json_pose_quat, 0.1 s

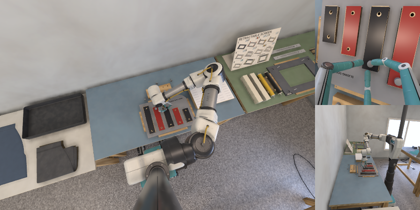R 377 -206 59, -12 -29 -95, 37 88 -31, 23, tips 0 -18 199, 15 8 200, -15 9 200. Base. Camera 30 -25 1133, 34 -11 -93, -30 -95 0
{"arm": {"position": [0.377, -0.206, 0.059], "rotation": [0.032, -0.195, -0.968, 0.154], "gripper": 0.023, "thumb": [0.000, -0.018, 0.199], "index": [0.015, 0.008, 0.200], "middle": [-0.015, 0.009, 0.200]}, "base": [0.000, 0.000, 0.000]}

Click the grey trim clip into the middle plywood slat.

{"arm": {"position": [0.378, -0.207, 0.053], "gripper": 0.014, "thumb": [0.000, -0.013, 0.199], "index": [0.010, 0.005, 0.200], "middle": [-0.010, 0.006, 0.200]}}
